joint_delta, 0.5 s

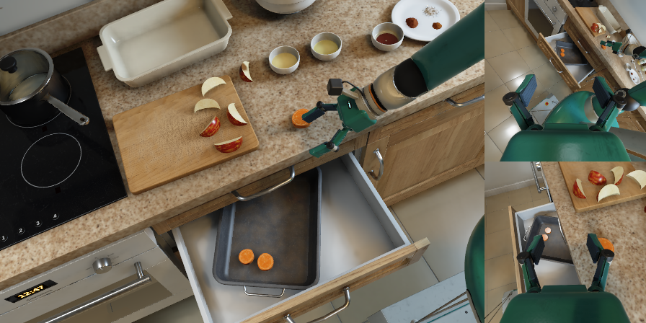R joints 63 -1 136 108 32 29, 359 -518 984, 78 -22 -59, -27 -96 0, 76. L joints -7 -30 141 44 42 125, 311 92 1165, 47 -74 -49, -62 -67 41, 96. Torso joints 529. Camera 593 -57 1802, -8 -49 -87, -92 38 -13

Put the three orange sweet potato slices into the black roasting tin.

R627523401349566635500
